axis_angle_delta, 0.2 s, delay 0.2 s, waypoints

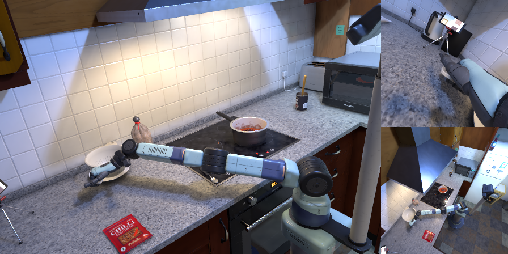R 604 675 36, -6 47 -88, 30 85 43, 0, tips 64 96 78, 23 46 66, 5 46 62, -12 43 57, -29 45 53. Camera -501 869 755, 76 -49 -41, -58 -81 -11

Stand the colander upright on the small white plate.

position: 0.0 0.0 0.0; rotation: 0.11 0.99 -0.01 0.5; thumb: -0.1 0.0 0.1; index: 0.0 0.2 0.8; middle: 0.0 0.2 1.0; ring: 0.0 0.1 1.0; little: 0.0 -0.1 0.7
